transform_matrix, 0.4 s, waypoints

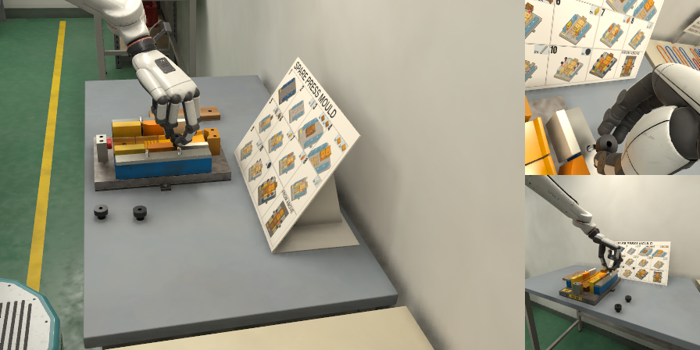R 660 -154 128, -1 -3 -100, 63 -78 2, 19, tips 22 45 176, 34 85 178, 9 87 178, -15 61 79, -31 59 72. Base. Camera 517 -1343 750, 25 82 -52, 97 -25 6
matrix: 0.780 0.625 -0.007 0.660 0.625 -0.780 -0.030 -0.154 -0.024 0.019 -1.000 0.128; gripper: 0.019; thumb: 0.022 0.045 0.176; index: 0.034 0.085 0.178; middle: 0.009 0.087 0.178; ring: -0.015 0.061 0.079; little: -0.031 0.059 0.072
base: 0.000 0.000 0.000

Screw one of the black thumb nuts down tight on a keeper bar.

matrix: 0.765 0.644 0.013 0.665 0.644 -0.765 -0.015 -0.151 0.001 0.020 -1.000 0.122; gripper: 0.005; thumb: 0.023 0.060 0.172; index: 0.033 0.079 0.176; middle: 0.009 0.080 0.175; ring: -0.015 0.062 0.079; little: -0.030 0.059 0.072
